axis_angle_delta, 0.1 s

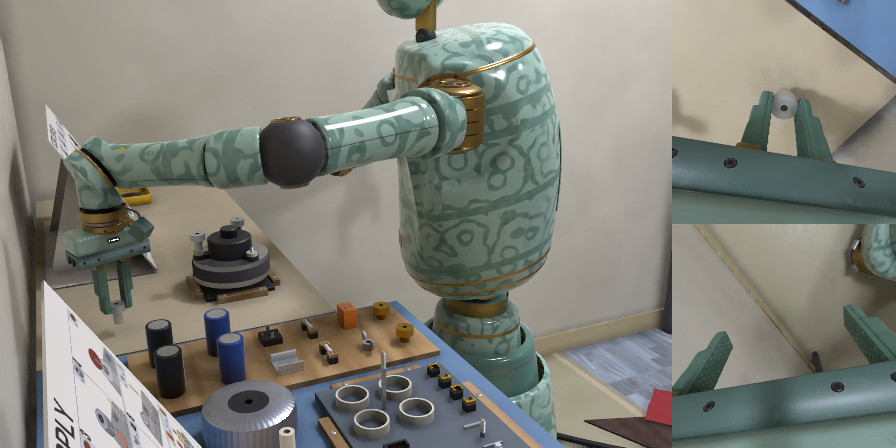R 35 -523 752, -2 -1 -100, 0 100 -1, 110. L 619 376 872, 1 0 -100, 76 65 0, 23. Base. Camera 267 1376 1328, 1 -95 -32, -100 0 -3

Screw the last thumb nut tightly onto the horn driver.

right position: 0.0 0.0 0.0
left position: -1.1 -0.8 4.3; rotation: 0.00 0.04 1.00 14.5; gripper: 0.0
base: 0.0 0.0 0.0
